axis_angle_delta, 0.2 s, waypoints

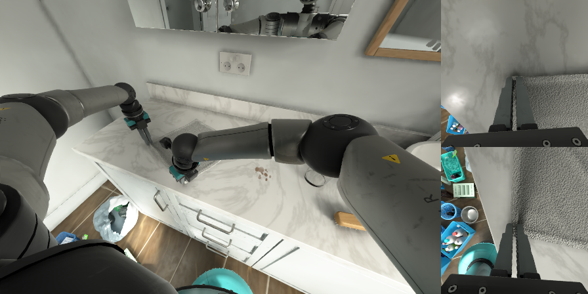R 301 261 17, 13 32 -94, 93 -38 0, 5. L 413 516 15, 2 -1 -100, 92 -38 2, 4. Camera 85 30 470, 65 27 -71, 38 -93 0

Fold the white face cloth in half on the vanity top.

right position: 1.2 -0.5 1.4; rotation: -0.93 -0.38 0.00 0.5; gripper: 0.4
left position: 0.9 -0.4 1.4; rotation: 0.38 -0.93 0.00 1.5; gripper: 0.0
